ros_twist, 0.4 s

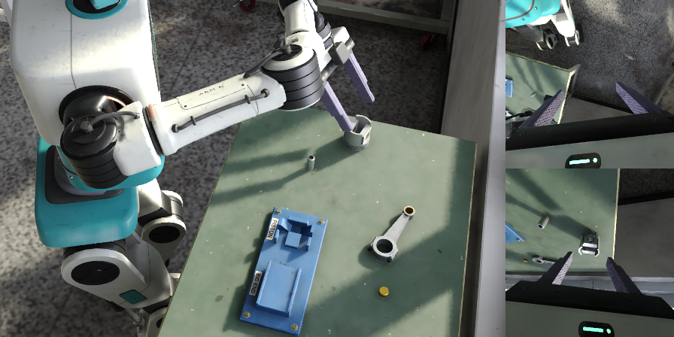R 540 -11 87, 44 -41 -80, 68 73 0, 84. L 358 257 274, 0 0 -100, 0 100 0, 128. Base. Camera 174 -863 1082, 10 59 -80, 99 -17 0

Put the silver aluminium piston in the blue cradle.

right_twist: {linear: {x: -0.020, y: 0.013, z: -0.016}, angular: {x: 0.04, y: 0.04, z: -0.01}}
right_gripper: {position: 0.084}
left_twist: {linear: {x: 0.000, y: 0.000, z: 0.000}, angular: {x: 0.00, y: 0.00, z: 0.00}}
left_gripper: {position: 0.128}
cmd_vel: {linear: {x: 0.000, y: 0.000}, angular: {z: 0.000}}
